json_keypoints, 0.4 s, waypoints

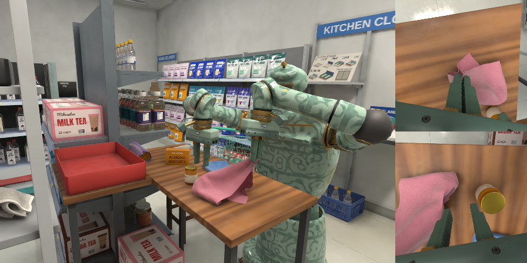R 620 -69 102, 0 -1 -100, 12 -99 1, 30. L 549 103 143, 13 -1 -99, 86 -50 12, 2. Base. Camera 1176 509 374, -67 -72 -20, -74 68 2
{"right": {"points": [619.9, -68.6, 222.2, 616.9, -44.3, 102.1, 623.1, -94.2, 102.4]}, "left": {"points": [533.6, 103.9, 261.6, 558.6, 97.4, 143.9, 539.8, 108.3, 141.3]}, "base": [0.0, 0.0, 0.000]}

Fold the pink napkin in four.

{"right": {"points": [628.8, -56.9, 219.9, 623.3, -32.7, 99.8, 634.7, -82.2, 100.1]}, "left": {"points": [524.5, 119.6, 247.5, 542.5, 114.2, 128.5, 523.8, 124.1, 127.1]}, "base": [0.2, 0.0, 0.000]}
